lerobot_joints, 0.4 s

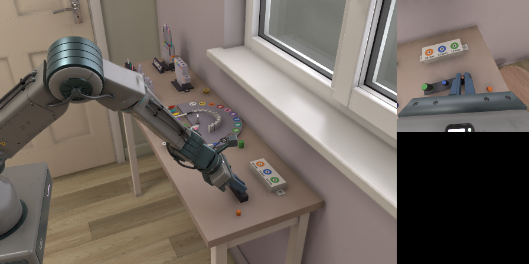R joints 22 45 28 108 49 -19 119, 698 0 41, 66 0 -75, -1 -100 -1, 8. Torso joints 482. Camera 419 -785 772, 17 82 -55, 98 -22 -3
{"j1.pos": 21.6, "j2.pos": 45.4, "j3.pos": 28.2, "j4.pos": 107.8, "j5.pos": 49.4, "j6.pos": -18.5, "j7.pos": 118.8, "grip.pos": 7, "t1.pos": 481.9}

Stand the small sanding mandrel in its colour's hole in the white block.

{"j1.pos": 18.8, "j2.pos": 41.7, "j3.pos": 24.6, "j4.pos": 107.4, "j5.pos": 54.9, "j6.pos": -14.8, "j7.pos": 115.9, "grip.pos": 5, "t1.pos": 482.0}
